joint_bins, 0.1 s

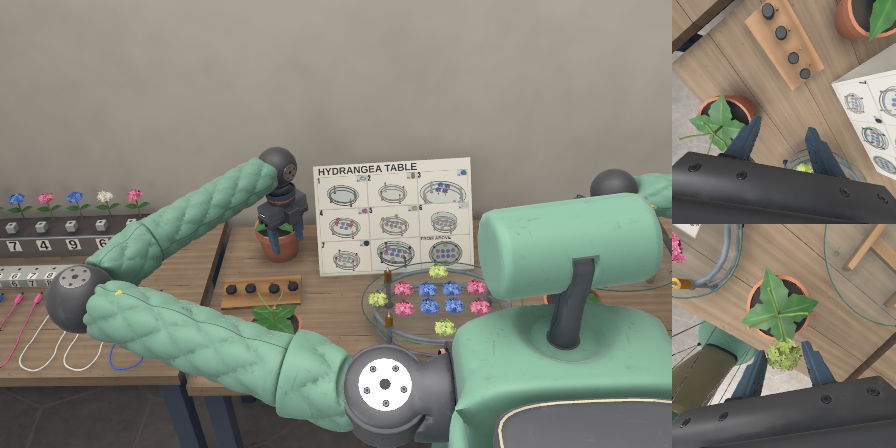R joints 98 63 -92 138 -84 91 -149, 522 -236 214, 0 0 -100, 70 -72 0, 47. L joints 114 73 -110 116 97 -90 84, 658 447 232, 0 0 -100, 68 -73 0, 60. Torso joints 586. Camera -555 257 1168, 80 5 -59, 1 -100 -7

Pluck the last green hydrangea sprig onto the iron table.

129 120 130 125 130 129 133 104 128 128 128 128 128 128 128 138 128
